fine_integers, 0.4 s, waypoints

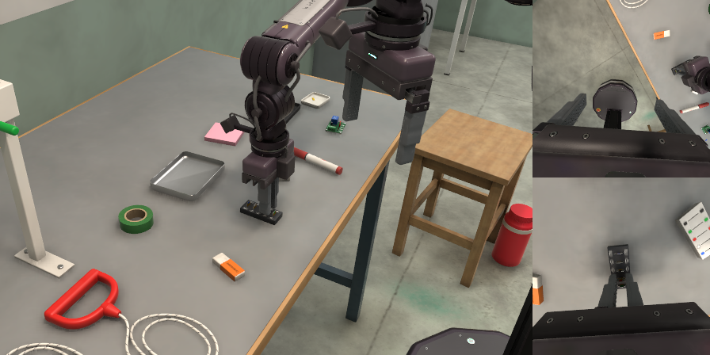R 534 -276 30, -2 2 -100, -82 -57 1, 14. L 511 -31 309, 0 0 -100, 0 -100 0, 110. Camera 930 468 655, -38 -74 -56, -90 44 4
53377,-27592,2988,-27731,14547,469,1360,51098,-3148,30861,-31394,20,38,11000

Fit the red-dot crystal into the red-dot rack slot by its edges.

52456,-29137,5490,-28437,13108,494,1183,51077,-3153,30870,-31405,18,20,11000
